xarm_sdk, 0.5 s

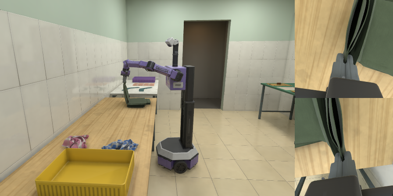R 634 -163 276, 17 8 -98, 99 1 17, 4. L 638 -22 277, 18 -7 -98, -98 -1 -18, 4. Base. Camera 478 2158 616, -5 -97 -24, -100 5 -1
right.set_servo_cartesian([634.4, -163.3, 276.5, 170.1, -4.4, 91.6])
right.set_gripper_position(40)
left.set_servo_cartesian([637.5, -22.3, 276.9, -169.9, -3.9, -90.0])
left.set_gripper_position(39)
base.move(0.0, 0.0, 0.0)

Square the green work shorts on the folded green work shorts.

right.set_servo_cartesian([584.8, -164.3, 266.4, 177.3, -4.1, 91.2])
right.set_gripper_position(0)
left.set_servo_cartesian([581.7, -22.7, 267.2, -177.1, -4.0, -89.5])
left.set_gripper_position(0)
